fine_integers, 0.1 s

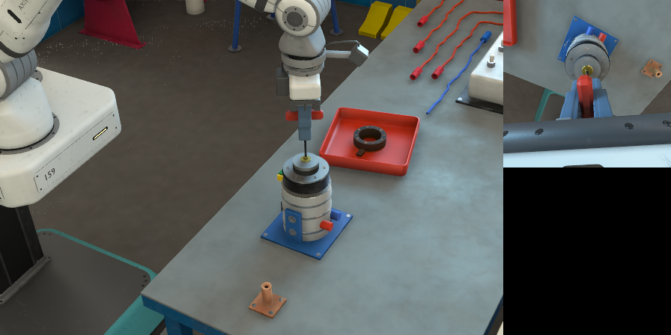R 674 98 223, -1 -1 -100, 50 -87 0, 13. Camera 1184 -835 971, -44 66 -61, 86 51 -6
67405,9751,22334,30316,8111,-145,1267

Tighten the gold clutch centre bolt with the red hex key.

67408,9657,22807,27826,14471,-133,38
